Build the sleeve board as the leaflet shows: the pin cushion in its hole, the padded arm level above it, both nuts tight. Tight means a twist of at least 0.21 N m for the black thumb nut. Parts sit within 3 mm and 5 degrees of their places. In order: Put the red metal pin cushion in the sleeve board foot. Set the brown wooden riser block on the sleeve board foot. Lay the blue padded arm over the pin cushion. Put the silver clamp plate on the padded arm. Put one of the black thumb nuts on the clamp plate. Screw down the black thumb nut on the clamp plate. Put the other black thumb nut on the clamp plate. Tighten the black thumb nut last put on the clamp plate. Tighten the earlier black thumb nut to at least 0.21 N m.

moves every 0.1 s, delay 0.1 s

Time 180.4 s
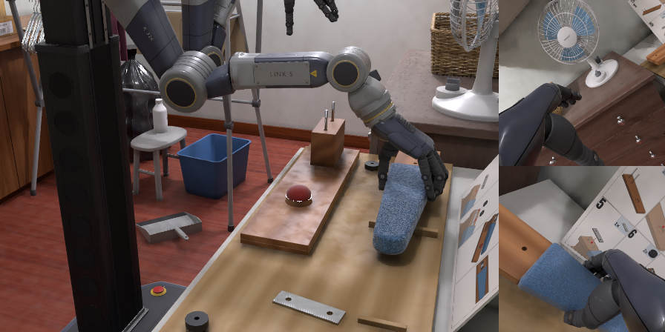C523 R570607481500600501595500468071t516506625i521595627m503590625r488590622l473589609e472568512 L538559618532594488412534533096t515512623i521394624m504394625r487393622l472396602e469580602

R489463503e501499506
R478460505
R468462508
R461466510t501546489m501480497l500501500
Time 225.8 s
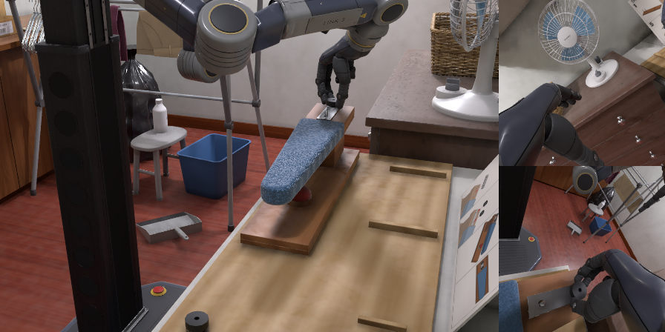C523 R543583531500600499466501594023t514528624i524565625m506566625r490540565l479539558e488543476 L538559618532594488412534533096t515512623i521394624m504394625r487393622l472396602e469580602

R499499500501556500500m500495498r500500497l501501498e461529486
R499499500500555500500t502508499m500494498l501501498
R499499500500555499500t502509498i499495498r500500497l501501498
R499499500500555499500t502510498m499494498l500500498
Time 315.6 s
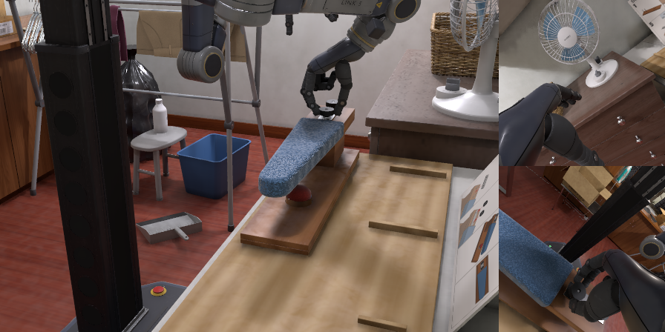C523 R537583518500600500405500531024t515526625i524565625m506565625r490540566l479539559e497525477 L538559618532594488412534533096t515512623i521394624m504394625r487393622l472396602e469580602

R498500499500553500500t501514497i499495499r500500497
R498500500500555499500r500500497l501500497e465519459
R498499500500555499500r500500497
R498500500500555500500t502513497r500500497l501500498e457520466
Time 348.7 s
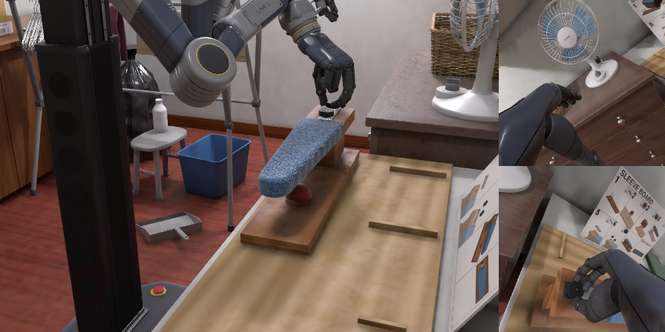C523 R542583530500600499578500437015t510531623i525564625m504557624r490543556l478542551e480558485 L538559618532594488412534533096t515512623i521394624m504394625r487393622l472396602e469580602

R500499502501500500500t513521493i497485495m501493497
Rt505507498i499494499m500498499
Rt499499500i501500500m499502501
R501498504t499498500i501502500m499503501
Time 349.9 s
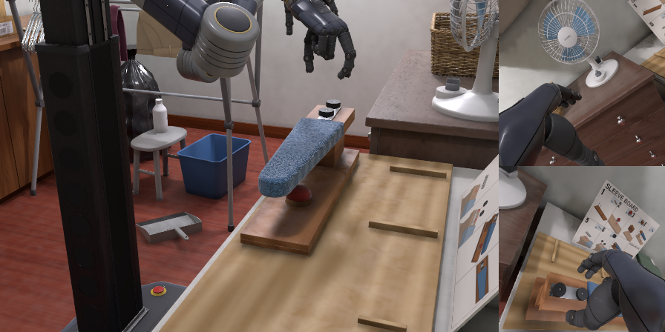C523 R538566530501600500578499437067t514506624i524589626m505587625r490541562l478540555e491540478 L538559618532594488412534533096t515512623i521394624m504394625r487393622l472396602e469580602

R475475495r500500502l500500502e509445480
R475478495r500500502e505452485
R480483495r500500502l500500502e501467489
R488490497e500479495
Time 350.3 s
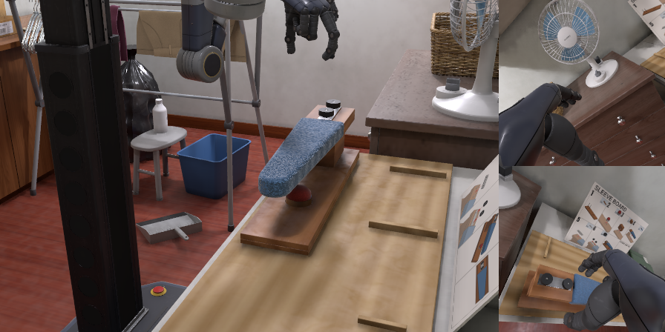C523 R528556528501600500578499437070t515504624i524590626m506589625r490541564l478540558e495518469 L538559618532594488412534533096t515512623i521394624m504394625r487393622l472396602e469580602

R495496499r500499501l501500501
R498499500
Rl501499501
hold
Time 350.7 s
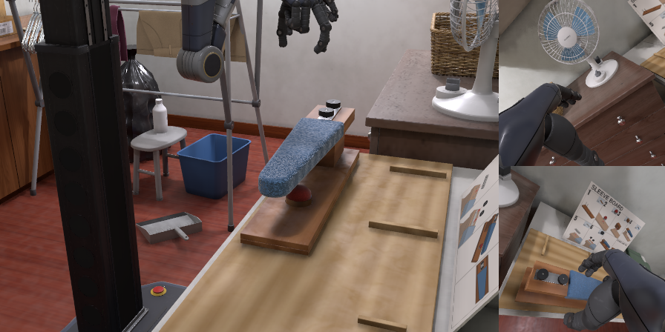C523 R525553527500600500578500437070t515504624i524590626m506589625r490540566l479540559e495513468 L538559618532594488412534533096t515512623i521394624m504394625r487393622l472396602e469580602

hold
hold
hold
hold
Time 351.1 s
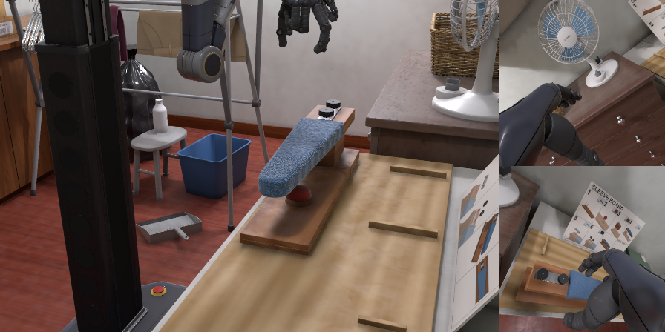C523 R525553527500600500578500437070t515504624i524590626m506589625r490540566l479539560e495513468 L538559618532594488412534533096t515512623i521394624m504394625r487393622l472396602e469580602

hold
hold
hold
hold
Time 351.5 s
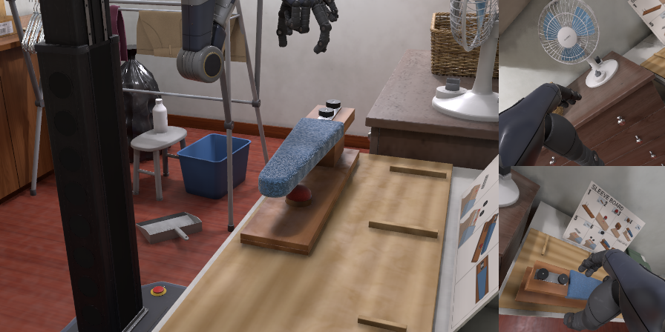C523 R525553527500600500578500437070t515504624i524590626m506589625r490540566l479539560e495513468 L538559618532594488412534533096t515512623i521394624m504394625r487393622l472396602e469580602

done
